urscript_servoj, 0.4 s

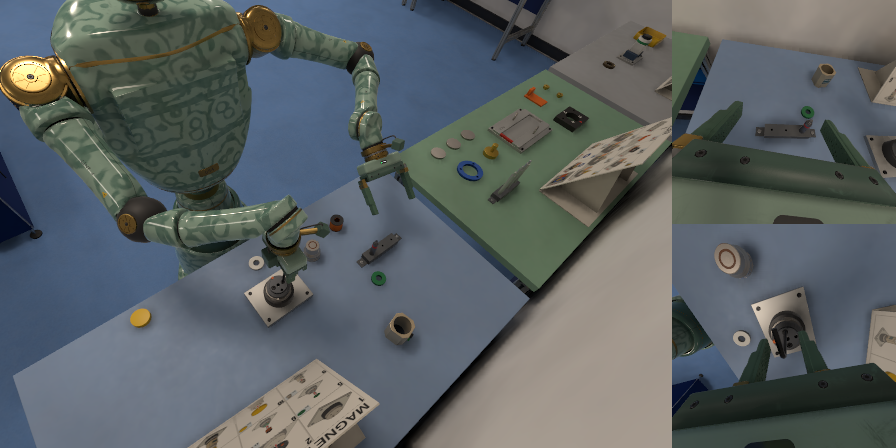R joints 67 -2 -50 65 98 -140 -163, 535 -7 122, 0 0 -100, 100 -7 0, 40. L joints 43 68 -49 117 45 -55 -115, 554 321 160, 82 -12 -57, -15 -99 0, 110. Torso joints 369. Base. Camera 846 -204 855, -38 42 -82, 63 77 10
servoj([1.1709, -0.0431, -0.8774, 1.1381, 1.7163, -2.4384, -2.8458]) # right
rq_move(161) # right
servoj([0.7498, 1.1833, -0.8637, 2.0484, 0.7796, -0.9515, -2.0059]) # left
rq_move(1) # left
set_torso([0.369])
set_base([0.000, 0.000, 0.0000])

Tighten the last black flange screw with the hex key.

servoj([1.1718, -0.0412, -0.8772, 1.1392, 1.7199, -2.4408, -2.8453]) # right
rq_move(254) # right
set_base([0.000, 0.000, -0.0001])
